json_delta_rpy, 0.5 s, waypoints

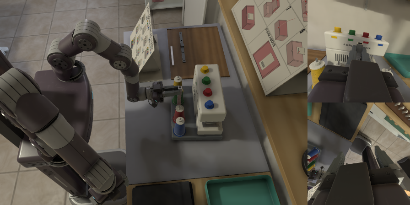R 247 -363 373, 1 0 -100, -77 -64 0, 94. L 540 136 223, 98 -11 14, -11 -99 -1, 17. Base. Camera 402 -586 1226, 1 55 -83, 99 -9 -5

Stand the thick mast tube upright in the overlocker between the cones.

{"right": {"position": {"x": 0.1, "y": -0.1, "z": 0.0}, "rotation": {"roll": -0.1, "pitch": 0.0, "yaw": 0.0}}, "left": {"position": {"x": -0.5, "y": 0.3, "z": -6.2}, "rotation": {"roll": -0.4, "pitch": -0.4, "yaw": 0.5}, "grip": 0.08}, "base": {"forward": 0.0, "left": -0.1, "turn_left": 0.0}}
